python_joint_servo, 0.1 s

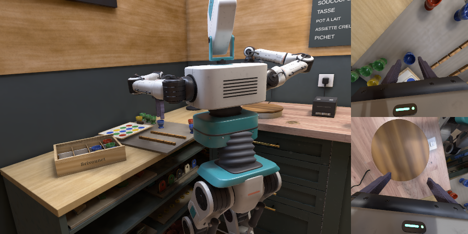R joints 155 79 -133 118 -71 104 -143, 338 -384 213, 0 0 -100, 0 100 0, 128. L joints 90 18 -86 62 -92 94 -45, 581 128 93, 0 0 -100, -100 -2 0, 60. Torso joints 327. Base. Camera -813 595 457, 90 -37 -25, -39 -92 -5
right.servo_j([2.699, 1.373, -2.315, 2.053, -1.231, 1.811, -2.498])
right.gripper.move(0.128)
left.servo_j([1.569, 0.321, -1.494, 1.088, -1.611, 1.639, -0.789])
left.gripper.move(0.060)
torso.move(0.327)
base.move(0.000, 0.000, 0.000)

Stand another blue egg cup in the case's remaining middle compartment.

right.servo_j([2.698, 1.372, -2.315, 2.052, -1.230, 1.811, -2.498])
left.servo_j([1.559, 0.322, -1.497, 1.090, -1.616, 1.628, -0.789])
